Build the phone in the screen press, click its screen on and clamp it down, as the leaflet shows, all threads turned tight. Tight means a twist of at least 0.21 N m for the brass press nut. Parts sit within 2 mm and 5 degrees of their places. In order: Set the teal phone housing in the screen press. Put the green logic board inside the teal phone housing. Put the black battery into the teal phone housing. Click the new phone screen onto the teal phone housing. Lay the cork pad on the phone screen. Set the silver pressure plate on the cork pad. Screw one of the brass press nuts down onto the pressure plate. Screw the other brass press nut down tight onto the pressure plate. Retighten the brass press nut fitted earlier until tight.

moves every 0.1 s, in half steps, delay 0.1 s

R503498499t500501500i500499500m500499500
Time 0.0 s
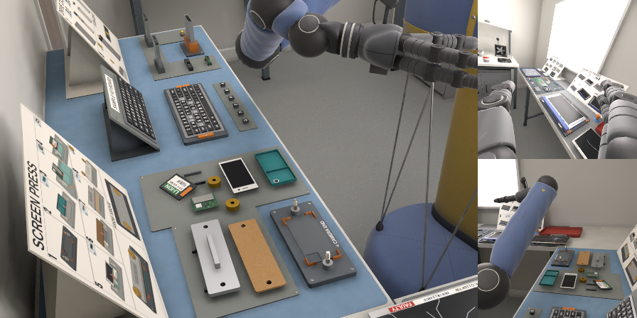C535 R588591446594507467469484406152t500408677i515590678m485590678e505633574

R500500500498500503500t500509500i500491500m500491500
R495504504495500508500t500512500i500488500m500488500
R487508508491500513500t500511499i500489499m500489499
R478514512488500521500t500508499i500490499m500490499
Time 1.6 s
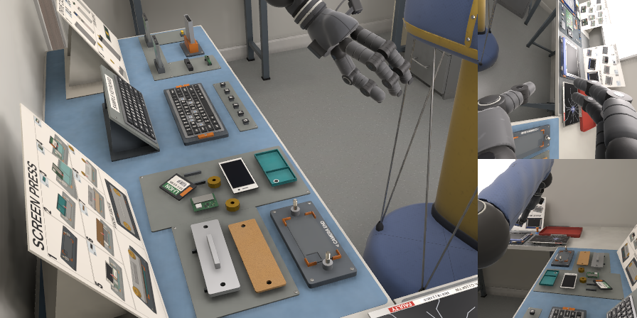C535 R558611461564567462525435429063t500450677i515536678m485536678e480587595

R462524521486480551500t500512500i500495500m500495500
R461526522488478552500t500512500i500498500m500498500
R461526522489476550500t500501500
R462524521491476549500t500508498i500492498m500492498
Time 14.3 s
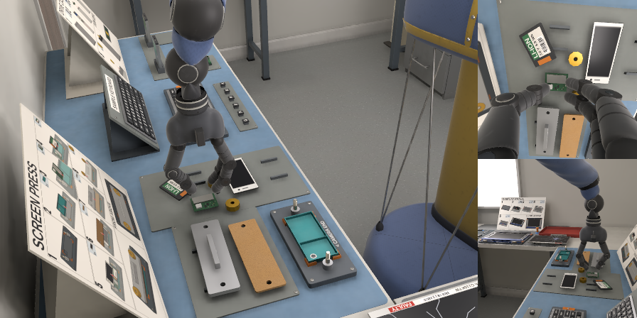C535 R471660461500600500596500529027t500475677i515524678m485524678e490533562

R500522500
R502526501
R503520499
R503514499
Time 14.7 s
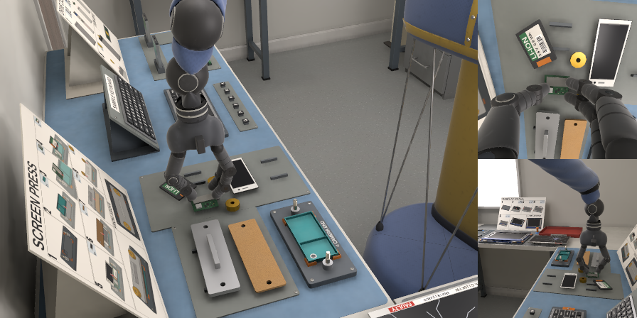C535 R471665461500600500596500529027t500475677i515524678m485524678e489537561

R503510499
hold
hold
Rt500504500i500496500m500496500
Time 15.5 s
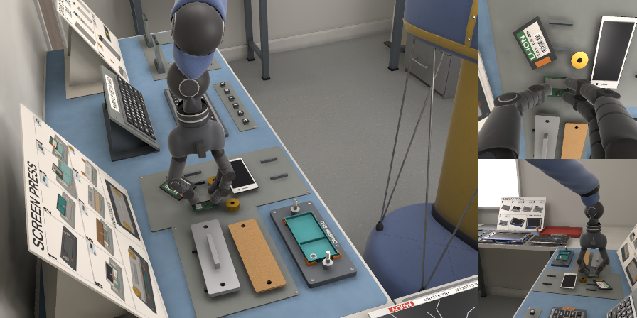C535 R471666461500600500596500529020t500479677i515522678m485519678e489538561

Rt500503499i500497499m500499500
R503498499t500504498i500496498m500499499
R507486497499500502500
R513470494495500504500
R529456485489500509500
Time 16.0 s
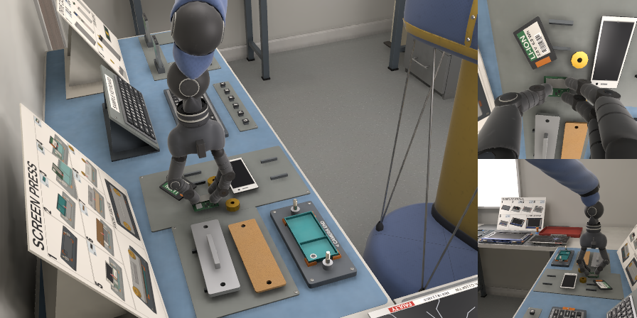C535 R471665460499600499596501529019t500480676i515523678m485518677e489536562

R545454475484500513500
R561464461477500516500
R574480453473500518500e495496516
R580492447472500517500e498504503
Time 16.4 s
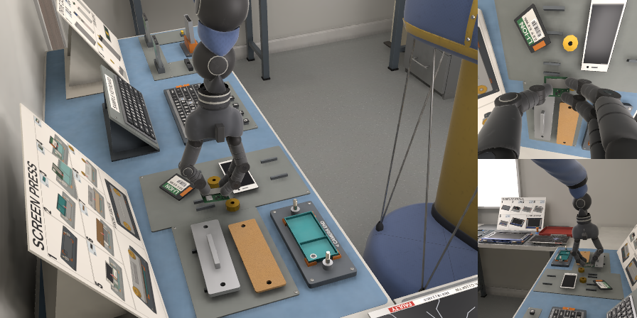C535 R482657453488598485595516527018t500480676i515523678m485518677e488532567

R582498444473498516500e500514493
R582500444481498507500e508518474
R580500445e517518452
R578498444505500492500e531514427
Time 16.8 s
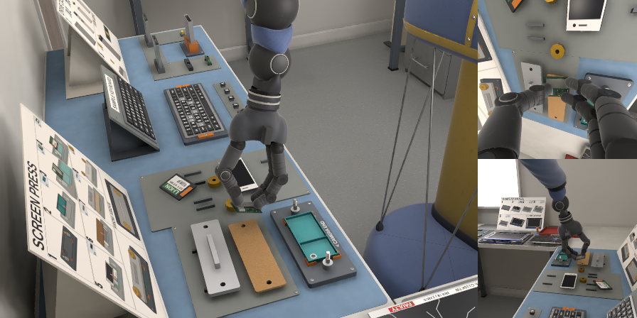C535 R499656441480593470593528525018t500480676i515523678m485518677e490534561

R576498442518500483500e546508408
R577498441525498480500
R577498441528500483500
R569508450527500484500
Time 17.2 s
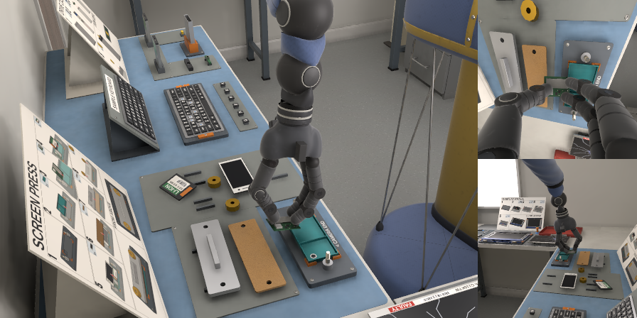C535 R515657428491598483595513528018t500480676i515523678m485518677e502535539

R555518460523500487500
R534522474517500492500
R519520486509500497500
R509510497
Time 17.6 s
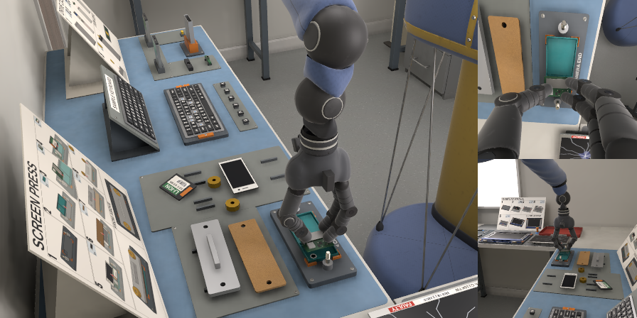C535 R526661421500600499596501529018t500480676i515523678m485518677e513540524

R504502501502500501500
hold
R502498501
hold
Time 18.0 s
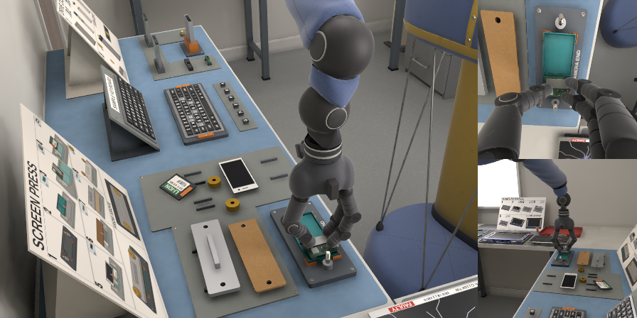C535 R526662421500600500596500529018t500480676i515523678m485518677e514540523

hold
R501500498500502500500
R499502497502502501500
R500504500
R502508501
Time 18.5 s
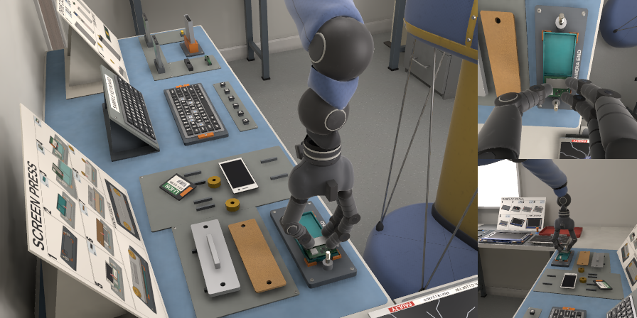C535 R526663420499600501596500528018t500480676i515523678m485518677e514541522

R502510501
R503508499
R503504499
hold
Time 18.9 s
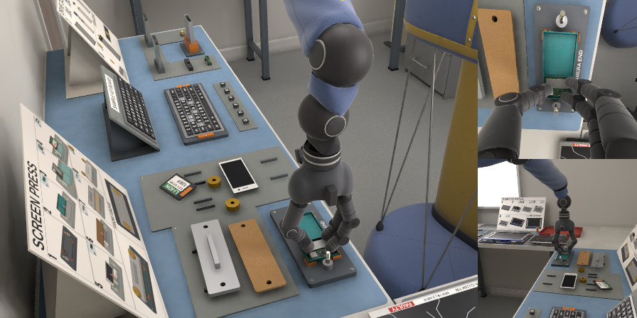C535 R526665420499600501596500528018t500480676i515523678m485518677e514542522

hold
Rt500503499
Rt500500499i500498500m500502501
Rt500497500i500499500m500505501
Rt500496500i500501500m500505501
Rt500496501
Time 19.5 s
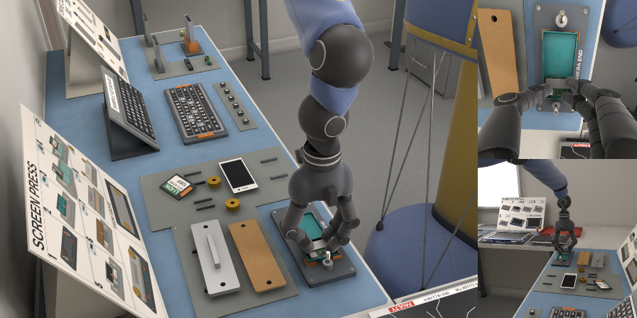C535 R526665420500600501596500528021t500478676i515523678m485520678e515542522

Rm500502500
R502496501t500497501i500501501m500503500
R500490500
R500488500t500497501
